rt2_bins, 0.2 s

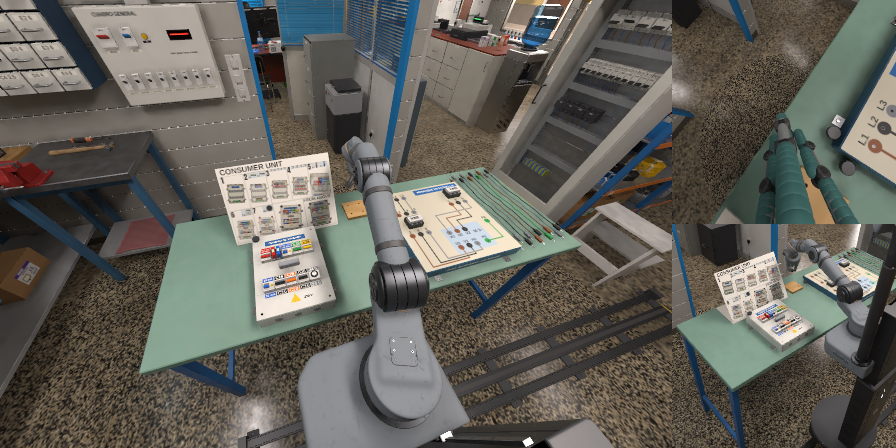R 821 -259 72, 40 -39 -83, -32 -91 28, 30. Base. Camera 16 145 737, 65 -21 -73, -30 -95 0

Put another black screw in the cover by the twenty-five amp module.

0 124 132 138 130 133 137 220 128 128 128
